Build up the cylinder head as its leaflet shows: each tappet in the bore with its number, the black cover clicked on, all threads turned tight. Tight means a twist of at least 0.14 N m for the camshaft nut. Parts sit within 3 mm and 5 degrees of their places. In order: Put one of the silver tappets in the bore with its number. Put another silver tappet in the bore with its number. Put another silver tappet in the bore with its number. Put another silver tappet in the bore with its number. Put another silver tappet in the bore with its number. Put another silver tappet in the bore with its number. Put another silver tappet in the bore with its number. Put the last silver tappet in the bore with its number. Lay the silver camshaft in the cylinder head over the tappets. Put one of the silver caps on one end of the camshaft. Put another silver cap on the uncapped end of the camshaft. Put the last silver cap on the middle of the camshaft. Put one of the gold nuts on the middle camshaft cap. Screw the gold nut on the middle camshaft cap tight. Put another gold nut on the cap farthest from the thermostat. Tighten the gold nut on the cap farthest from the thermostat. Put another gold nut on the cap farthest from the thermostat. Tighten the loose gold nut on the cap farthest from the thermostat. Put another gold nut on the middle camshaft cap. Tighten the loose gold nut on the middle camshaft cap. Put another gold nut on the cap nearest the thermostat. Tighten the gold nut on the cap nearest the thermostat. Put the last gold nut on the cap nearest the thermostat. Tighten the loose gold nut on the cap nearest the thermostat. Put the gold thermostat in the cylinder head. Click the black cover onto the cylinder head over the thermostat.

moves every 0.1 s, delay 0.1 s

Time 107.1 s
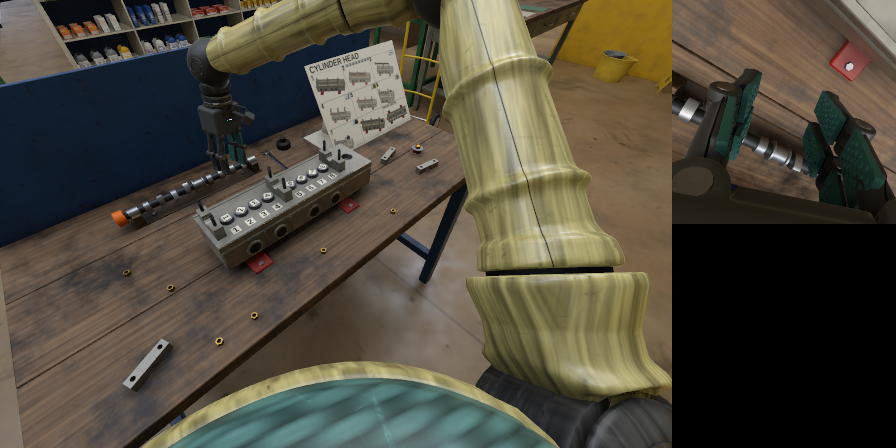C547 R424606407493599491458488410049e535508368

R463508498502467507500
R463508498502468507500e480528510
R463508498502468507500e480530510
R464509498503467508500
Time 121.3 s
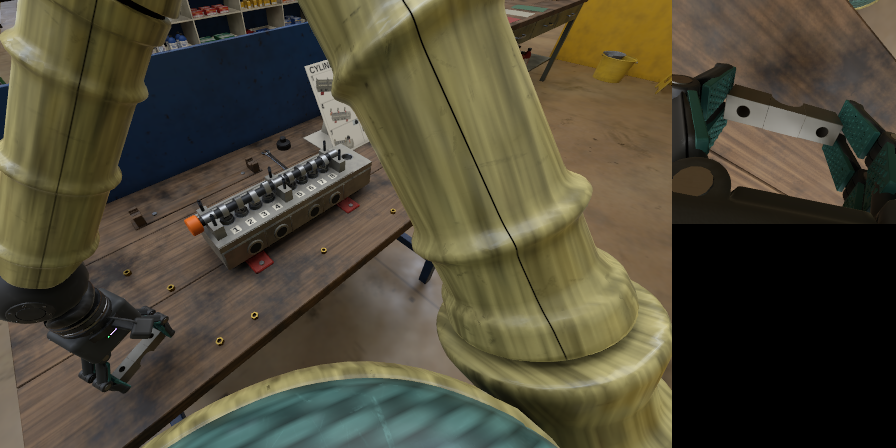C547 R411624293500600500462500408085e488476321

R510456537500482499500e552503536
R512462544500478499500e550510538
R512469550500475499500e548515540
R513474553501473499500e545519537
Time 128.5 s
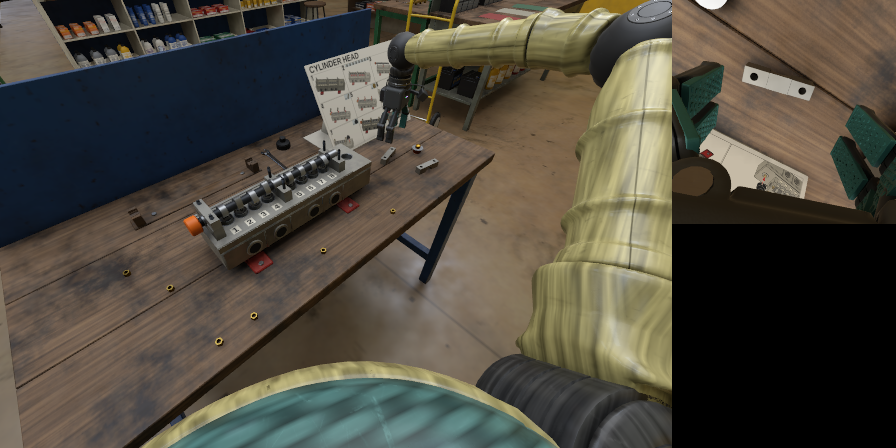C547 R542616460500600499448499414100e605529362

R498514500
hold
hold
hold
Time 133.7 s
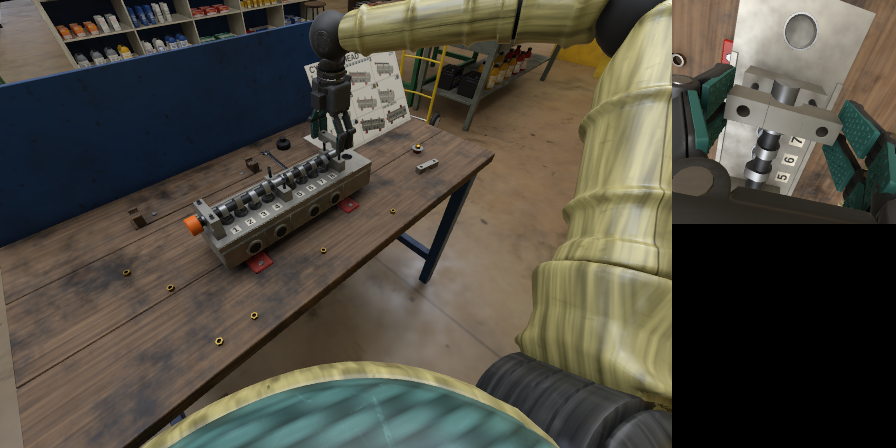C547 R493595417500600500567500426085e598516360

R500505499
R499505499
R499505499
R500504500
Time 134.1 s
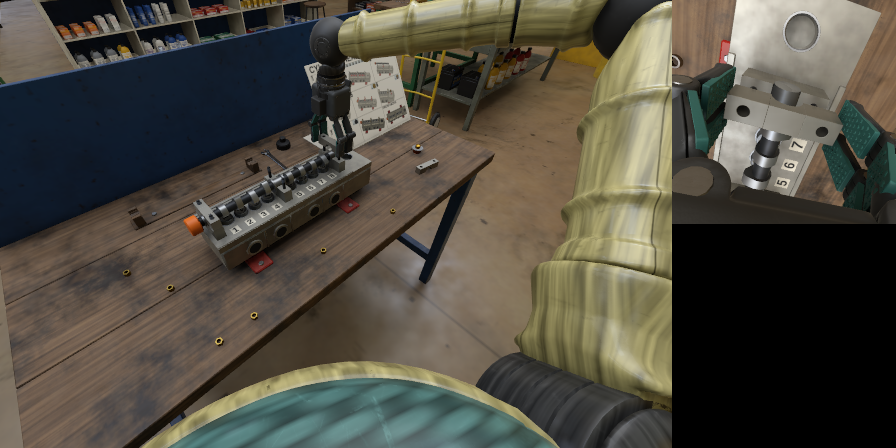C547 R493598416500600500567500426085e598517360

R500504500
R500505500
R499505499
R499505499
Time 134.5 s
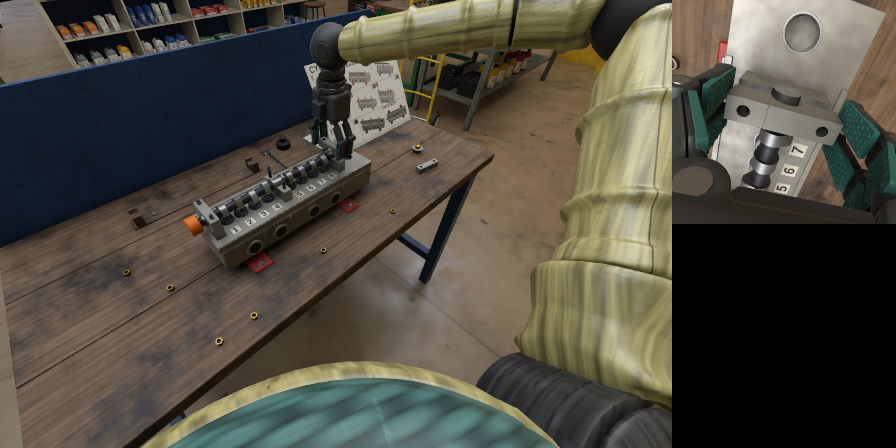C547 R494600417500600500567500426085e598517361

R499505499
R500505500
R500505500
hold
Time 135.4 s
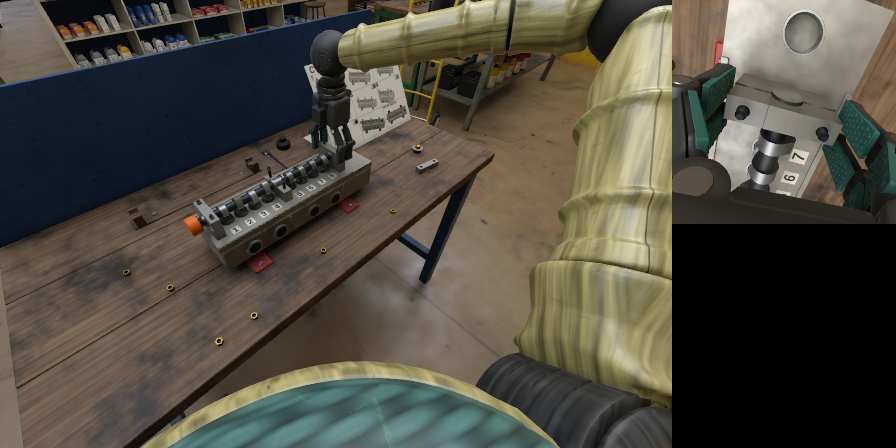C547 R494603417500600500567500426087e598518361

hold
R500493500
R500481499e503497497
R509474502500506500500
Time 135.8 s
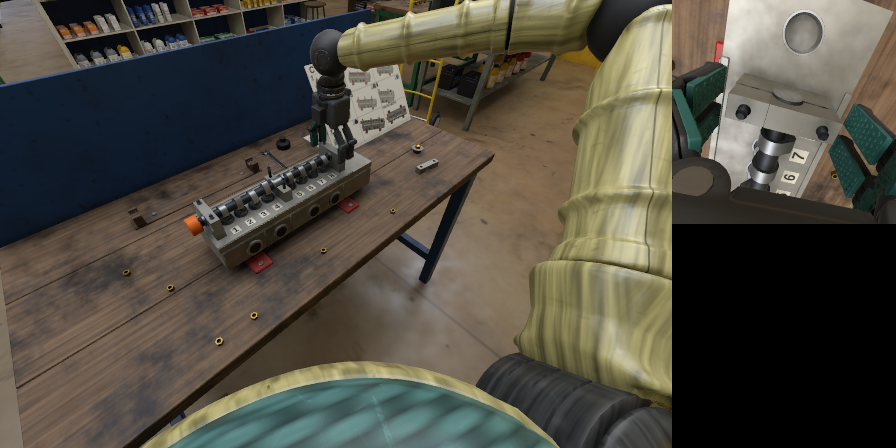C547 R494601417500600500567500426097e598517360

R525476509500516500500
R540487515500525500500
R549502518500530500500e529507487
R552513519500533500503e531513488
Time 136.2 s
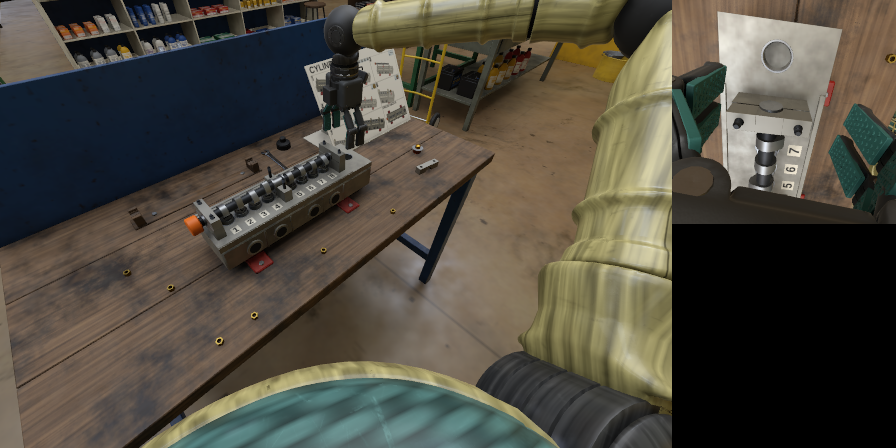C547 R504593420500600500550500413097e604516357

R553518519500533500500e528513489
R552520518499532500500e525513489
R552521518500533500500e523514490
R552521519500533499500e522514490
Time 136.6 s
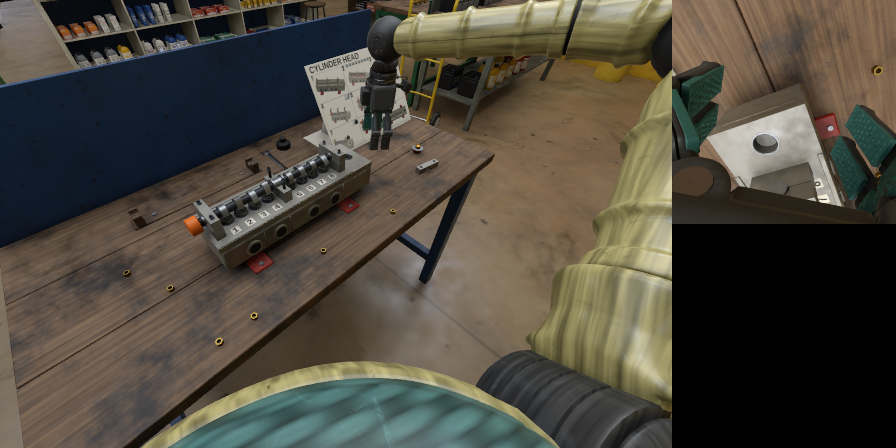C547 R530602430499600499495499400100e620523350

R552521519500533499500e520513491
R552521519500533499500e518513491
R552521519500532500500e516513492
R550521518500531500500e514513493
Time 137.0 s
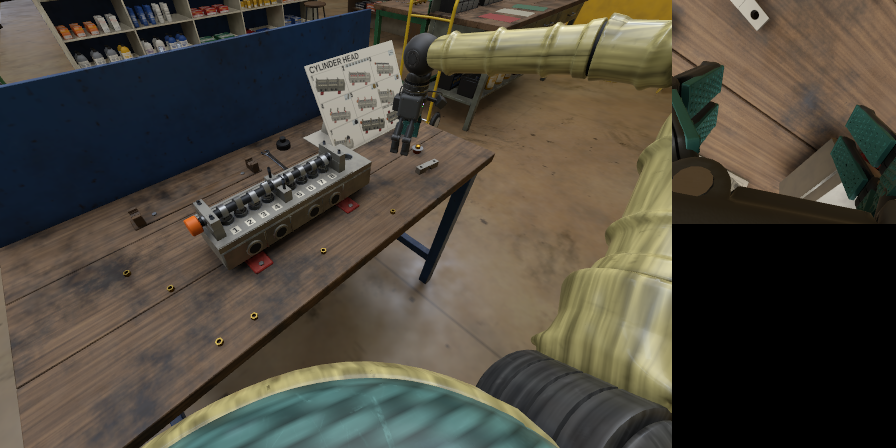C547 R553611438500600499447499415100e628530346

R546521517500529499500e511512495
R535521513501523499500
R521521507501513499500
R509515503500506499500
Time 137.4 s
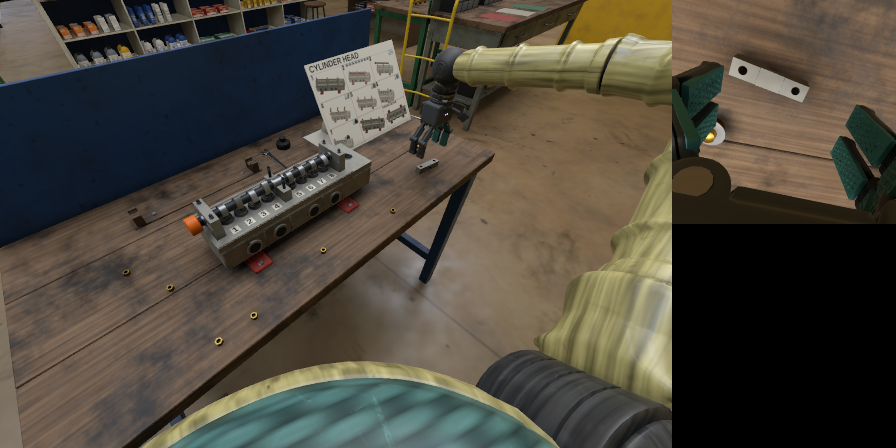C547 R570620445499600499420499440100e631533345

hold
hold
hold
R499499499
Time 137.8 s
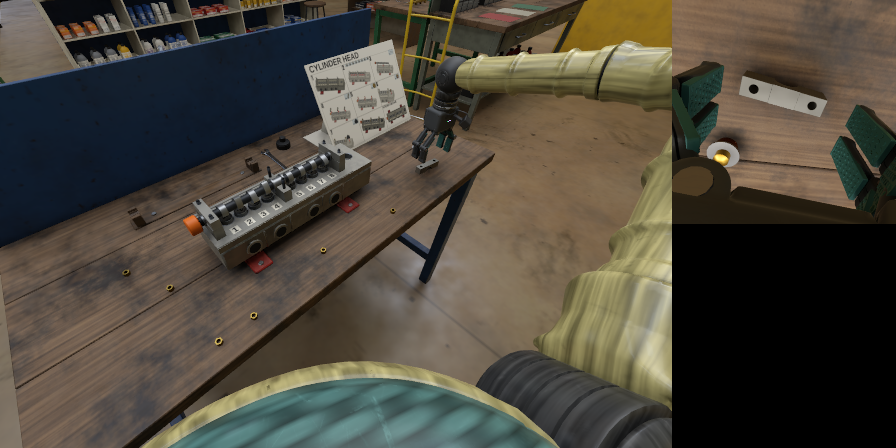C547 R572624446500600499417499445100e631534345

R499504500
R499511500501500500500
R500517499
R500521499
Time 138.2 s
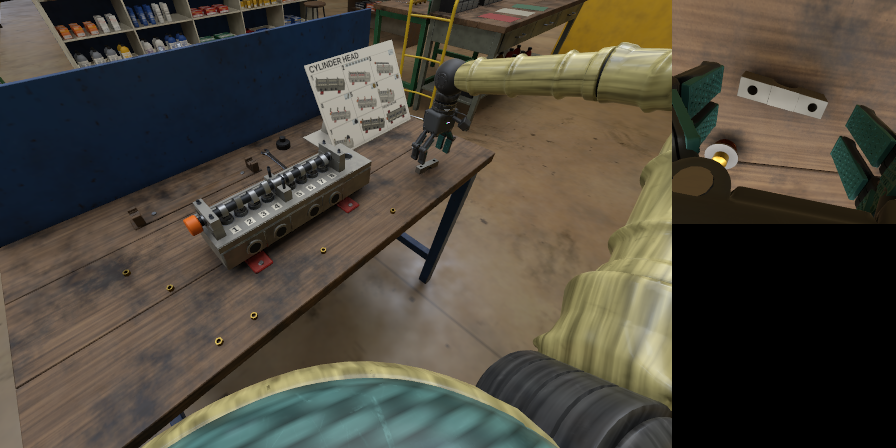C547 R572626446500600500417500444100e631535346

R499521500e500508503
R499517500e500508503
R500510499
hold
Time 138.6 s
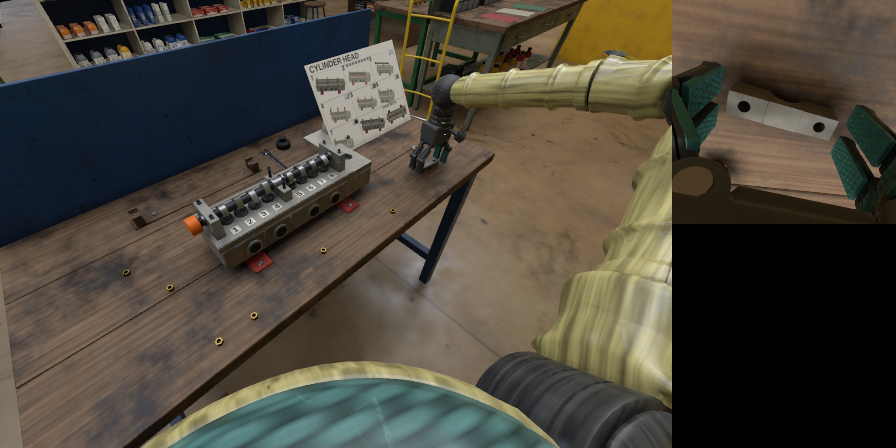C547 R572635446500600500417500444100e631538347

hold
R499499500500501500479
hold
hold
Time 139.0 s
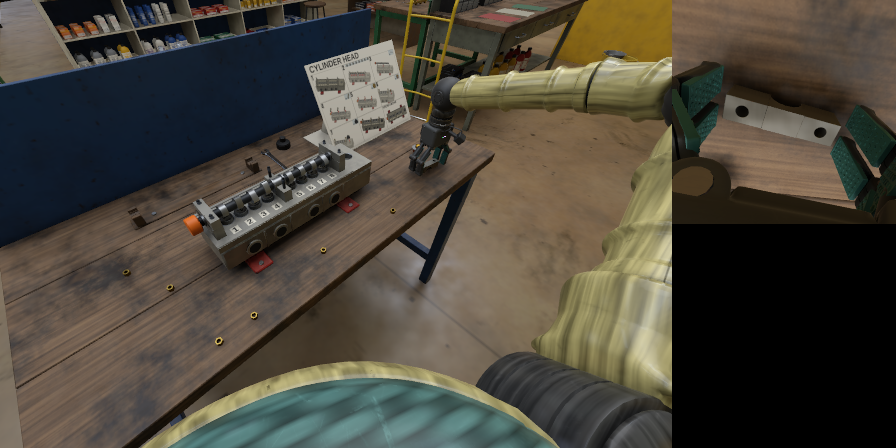C547 R572636446500600500417500445099e631538347

hold
hold
hold
R499489499
R498478499500499500500
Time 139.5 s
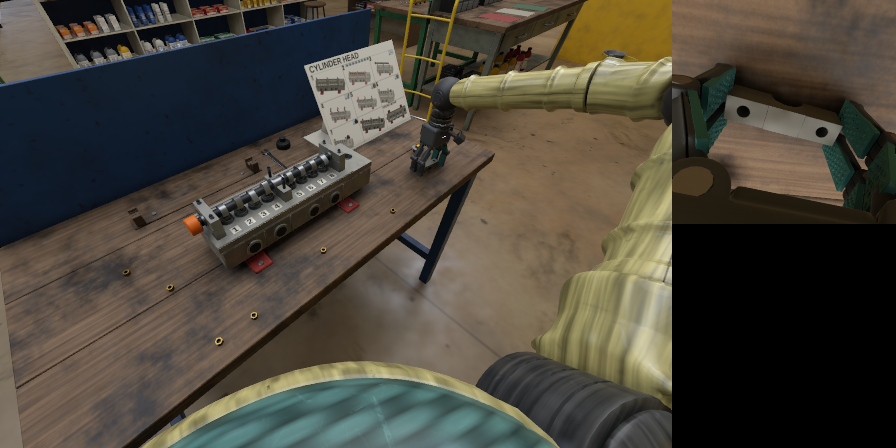C547 R572636446500600500416500445085e630538347

R493466496500497500500
R486459493500494500500e503489493
R474456486500489499500e500487495
R463458480500484499500
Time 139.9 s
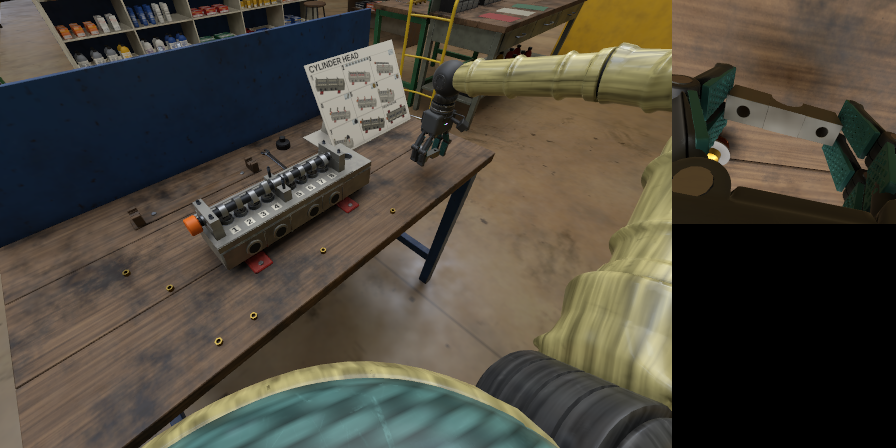C547 R569623444499600500419500441085e631534345

R454464476500480500500
R449470473499478500500e489484502
R447476472499477500500e486486505
R446479472499477500500e484485506
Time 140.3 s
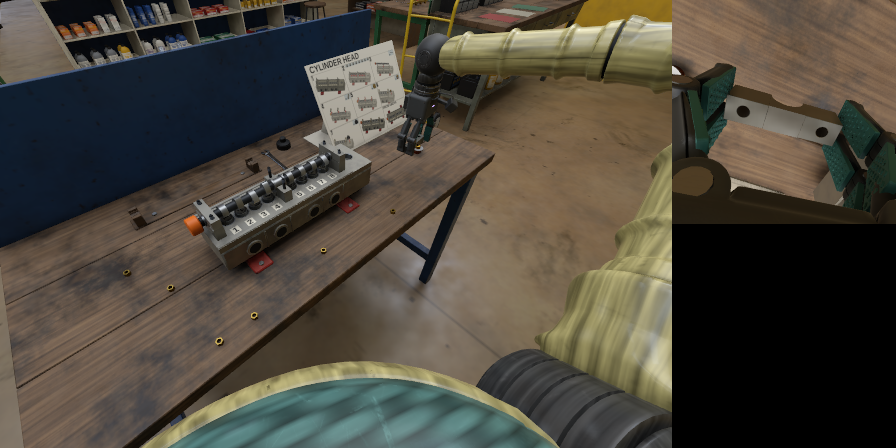C547 R551607435500600501439501421085e629527344

R446480471499477500500e482484507
R446480471500476500500e480483508
R445480471500476501500e477483509
R445480471499476501500e475483509
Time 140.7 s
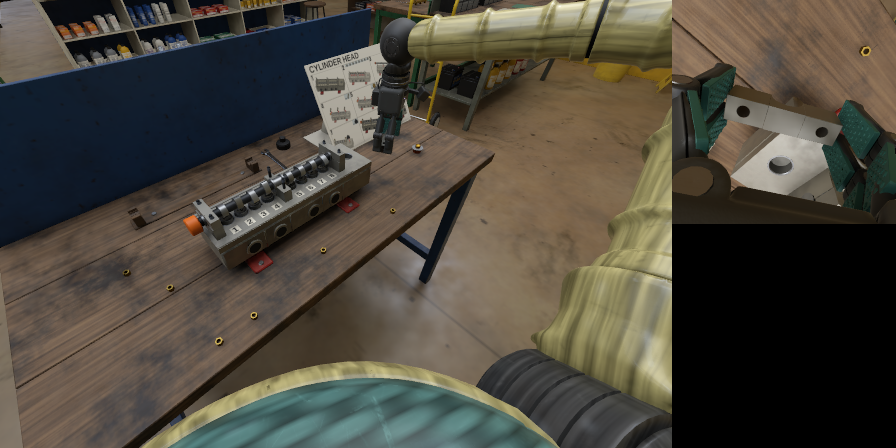C547 R528599422501600501470501405085e621520347

R446481471499476500500e473484510
R445480471500476500500e471484510
R445480471500476501500e469484510
R446480471499477501500e467485510
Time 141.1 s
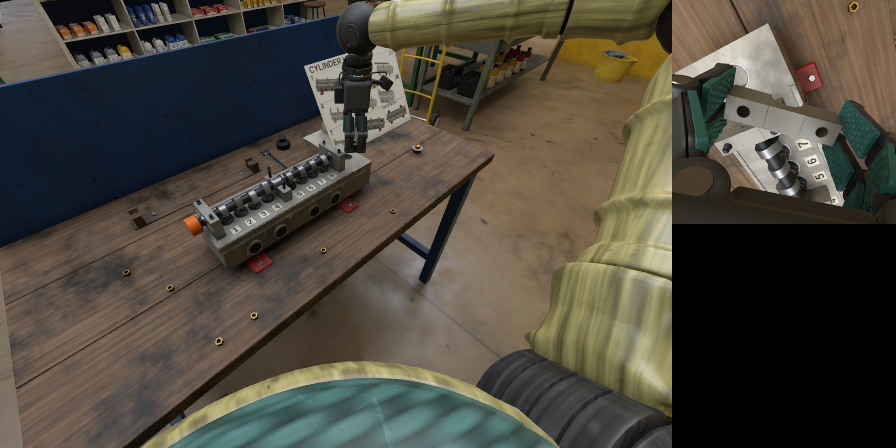C547 R502589408501600501511501401085e605510352

R446481471499477500500e465485510
R445483471500476500500e463487510
R444488470500475501500e460489511
R446496471499476501500e460493512
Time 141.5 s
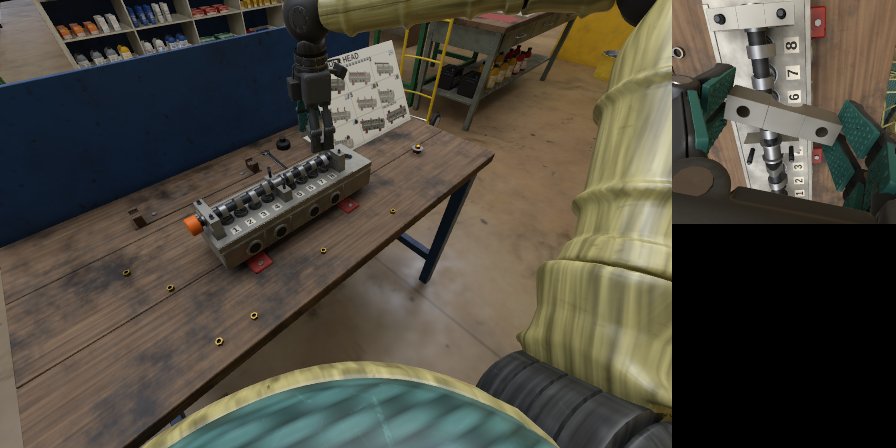C547 R482582398501600501541500409085e593505356

R455512476499481501500e465500513
R466527483500486501500e471507514
R482531491500492501500e483510511
R494527497e493510508
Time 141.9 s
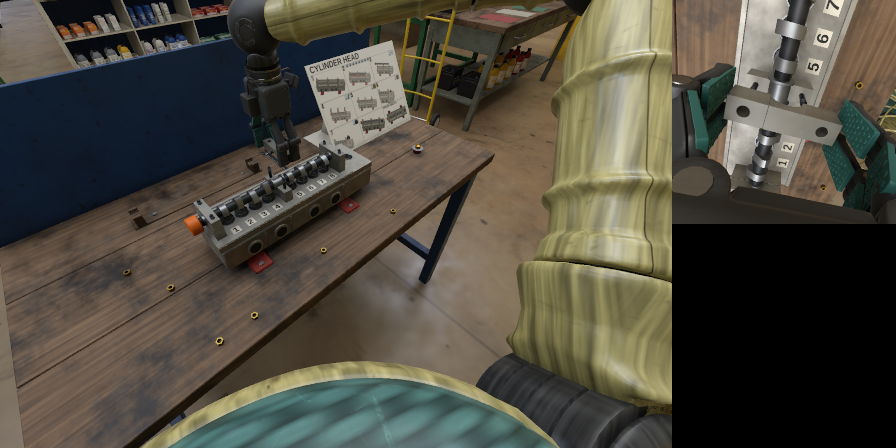C547 R462586387500600500566500425085e578504361

R500516499500499501500
hold
R500500500500500500500
hold
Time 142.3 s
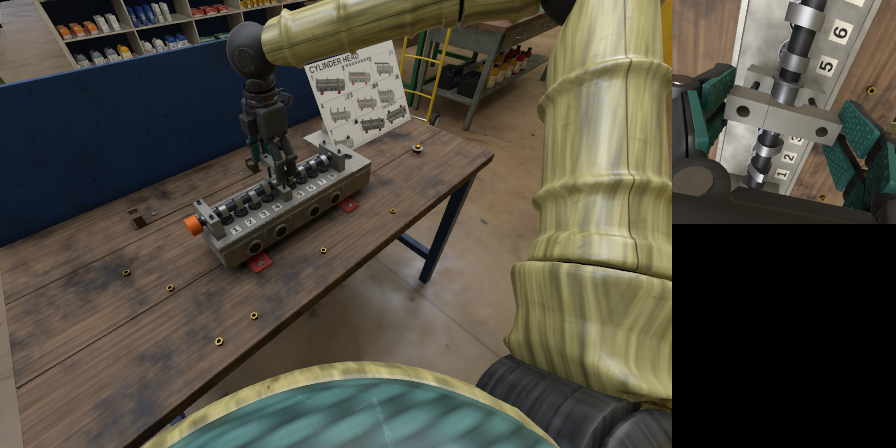C547 R461594386499600500568501427085e576507363

hold
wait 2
R500500500
hold
hold
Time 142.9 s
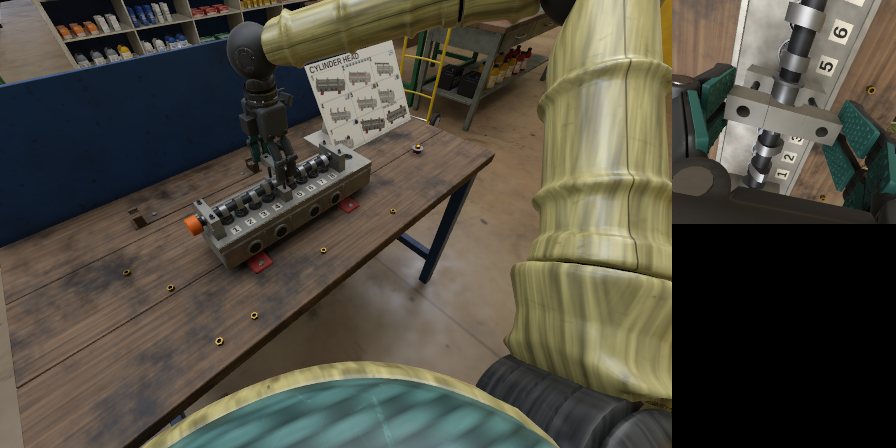C547 R461594386500600500568500426085e576507363

hold
R500500499
R501502499
R501504500
R500505500
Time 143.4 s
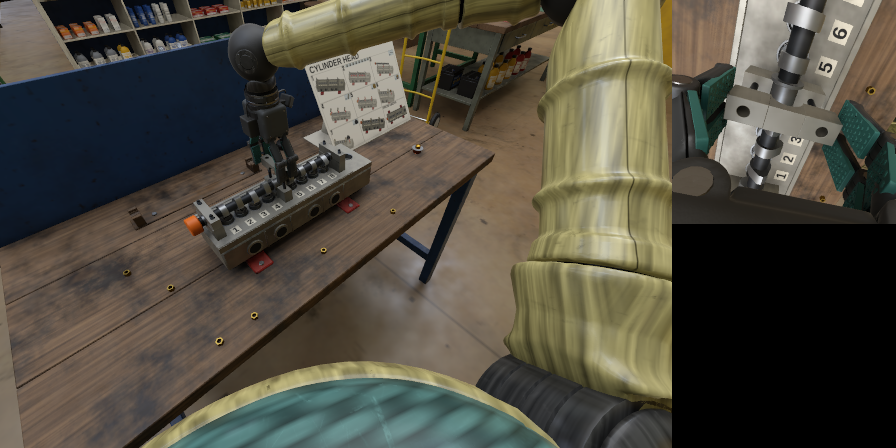C547 R461595386500600500568500426085e576507363

R499505500
R499505499
R500505499
R500505500
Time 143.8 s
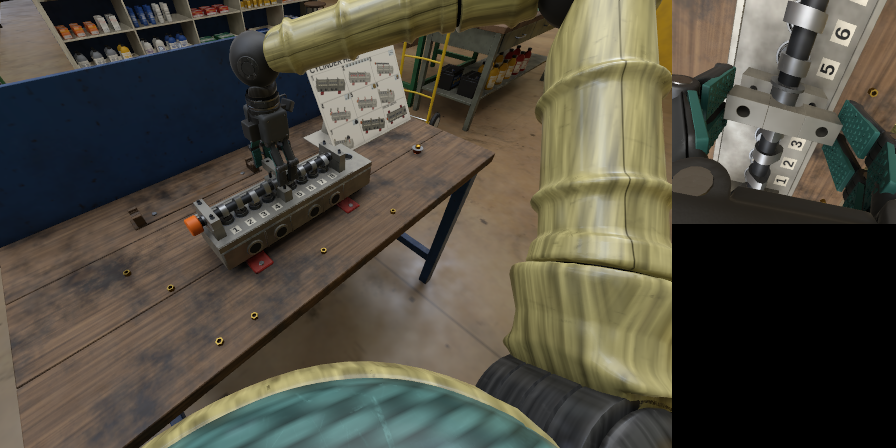C547 R461597386500600500568500426085e576508364

R500505500
R500505500
R500505499
R500505499
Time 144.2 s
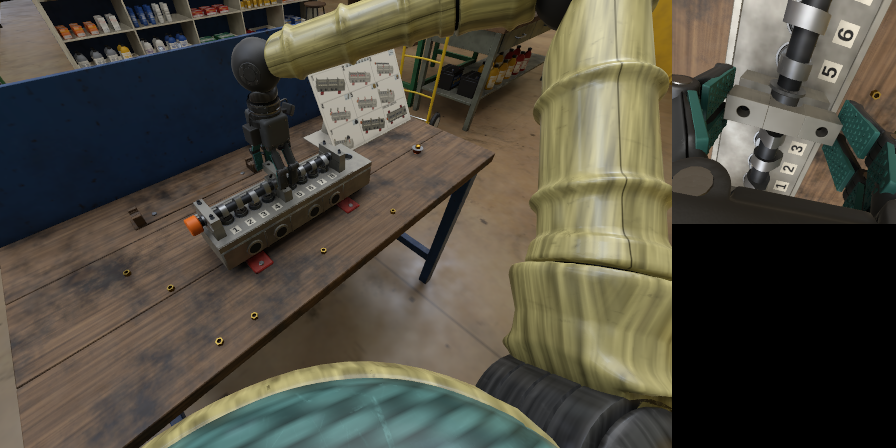C547 R461600386500600500568500426085e575508364

R500506500
R500506500
R500505499e500505503
R500505499
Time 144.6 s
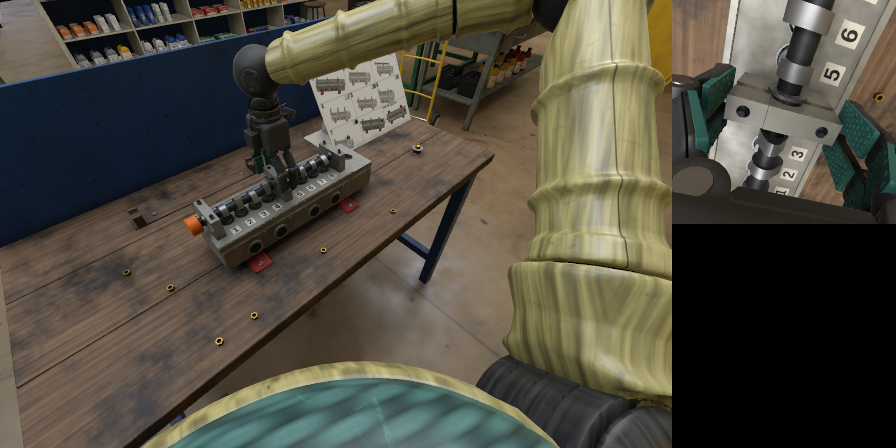C547 R461602386500600500568500426085e575510365

R500504500
hold
hold
R500500499500500500511
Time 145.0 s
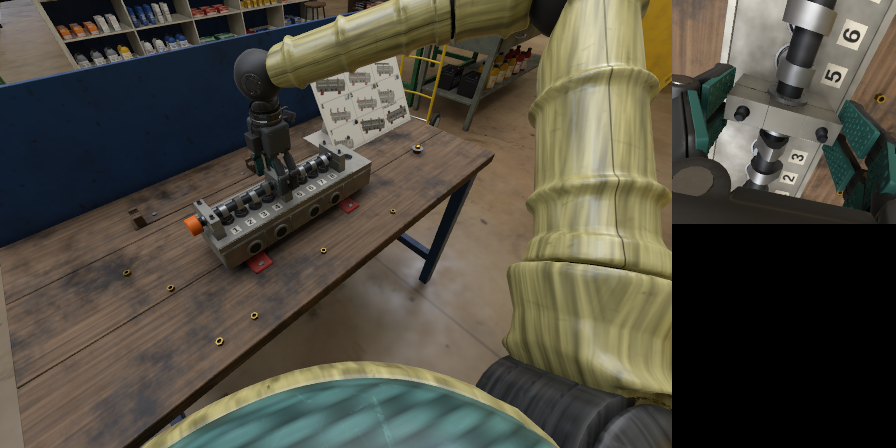C547 R461604387500600500568500426085e575511366

hold
hold
hold
R499493500
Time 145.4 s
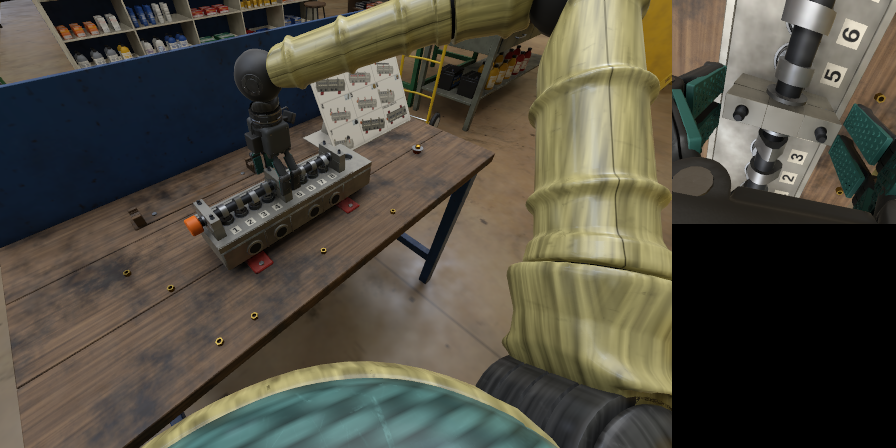C547 R461604386500600500568500426097e575511366

R500482500
R505472494500505500493
R513468485500513500500e517484485
R522474476500520500464e525484481
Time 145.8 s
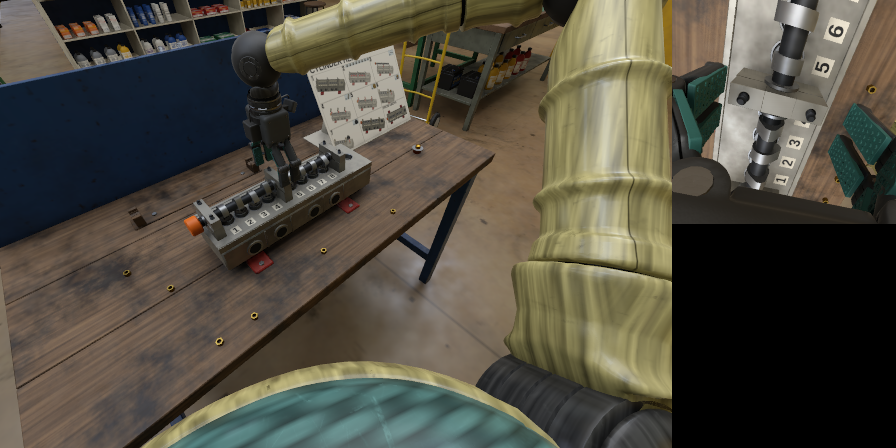C547 R464593383499600500561500420089e579505361

R530487470500527500500e530485479
R534499466499531500460e532487479
R535508464499531500472e530491480
R533519465499530499500e526494483
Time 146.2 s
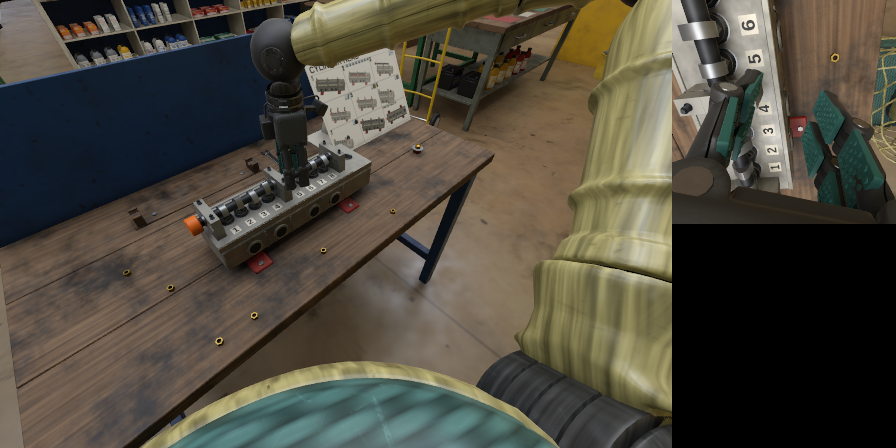C547 R476591372499600500527501404035e589501354

R530532468499528499500e520499489
R524544475499523499500e511505498
R516553483499515500500e500510507
R509554491499508500500e492513514
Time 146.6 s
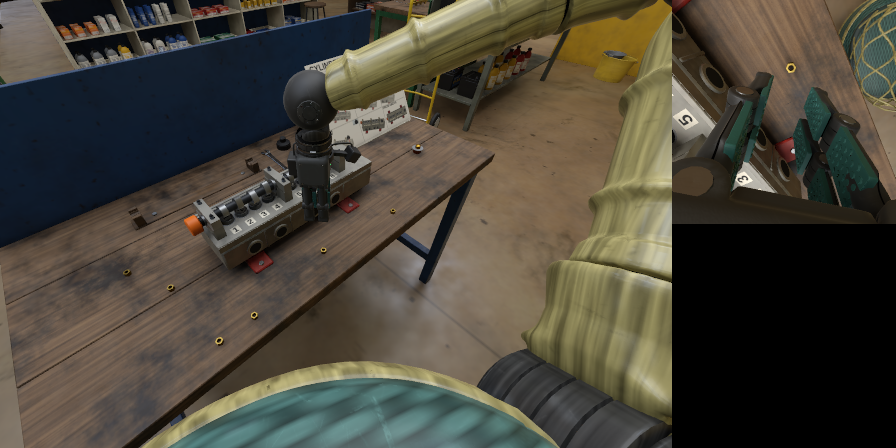C547 R488606359500600500489500401031e598500350

R504550496500504500500e487514517
R501541498e486513515
R500532499500500500500e488511512
R500520499e493508508
